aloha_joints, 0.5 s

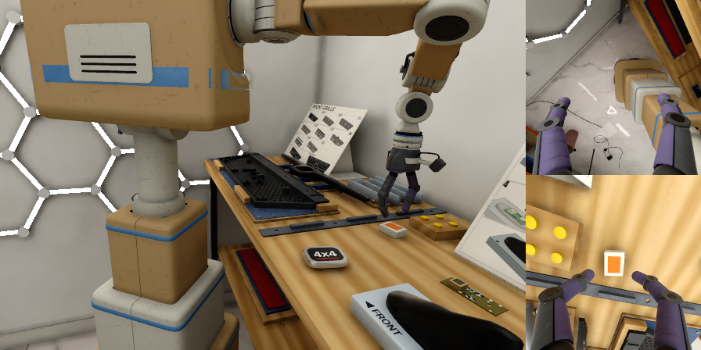R joints 88 108 -115 113 -65 -9 -46, 134 -561 65, 0 0 -100, -74 67 0, 56, tips 0 -37 146, 0 36 147. L joints 111 40 -116 142 -70 1 -81, 255 256 171, 0 0 -100, 0 -100 0, 126, tips 0 75 146, 0 -74 147. Torso joints 616. Base. Camera -603 -457 328, 92 28 -27, 30 -95 3
[1.945, 0.690, -2.020, 2.471, -1.222, 0.018, -1.421, 1.00, 0.000, 0.075, 0.146, 0.000, -0.074, 0.147, 1.544, 1.893, -2.012, 1.968, -1.129, -0.166, -0.798, 0.44, 0.000, -0.037, 0.146, 0.000, 0.036, 0.147, 0.616, 0.000, 0.000, 0.000]

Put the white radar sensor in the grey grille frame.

[1.946, 0.688, -2.019, 2.469, -1.223, 0.020, -1.421, 1.00, 0.000, 0.075, 0.146, 0.000, -0.074, 0.147, 1.509, 1.815, -2.145, 1.893, -0.953, -0.182, -0.822, 0.44, 0.000, -0.037, 0.146, 0.000, 0.036, 0.147, 0.615, 0.000, 0.000, 0.000]
